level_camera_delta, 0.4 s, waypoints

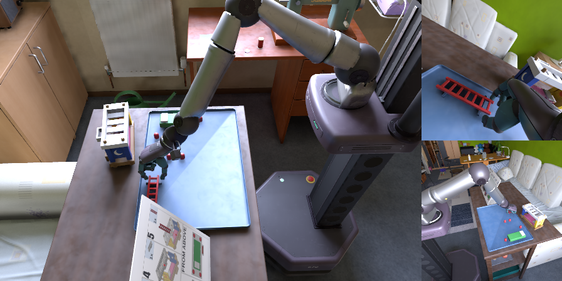R -195 850 543, -3 98 -21, -100 -3 -3, 23, tips 15 20 124, 15 73 125, 6 43 74, -10 40 66, -22 39 60. Base. Camera 872, -1 77 63, 100 1 0

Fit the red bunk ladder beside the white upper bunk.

R500501500500500500480t500506499i500494499m499500500r500500500l500500500 B500500500
